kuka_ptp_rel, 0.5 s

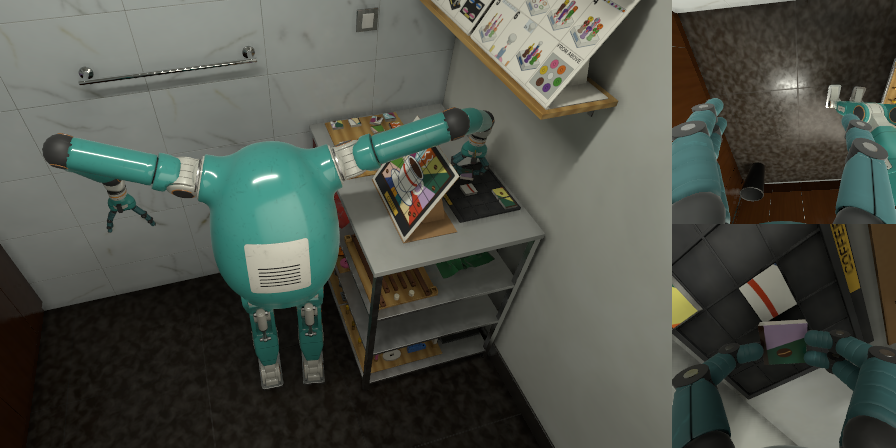R joints 67 119 -101 75 -49 61 67, 215 -728 913, 1 4 -100, 33 94 4, 41, tips 0 -30 130, 12 28 131, -12 28 131. L joints 40 117 -78 121 -88 36 -74, 223 520 811, 0 0 -100, 0 -100 0, 126, tips 0 75 145, 12 -74 147, -12 -74 147. Torso joints 468. Base. Camera -1109 -18 2109, 68 -11 -72, -15 -99 1

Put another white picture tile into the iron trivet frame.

R: PTP_REL {A1 -7.49, A2 2.81, A3 -13.67, A4 -7.91, A5 22.56, A6 -5.06, A7 21.28}
R: GRIP(25.6)
L: PTP_REL {A1 0.00, A2 -0.07, A3 0.02, A4 -0.03, A5 -0.04, A6 0.07, A7 0.05}
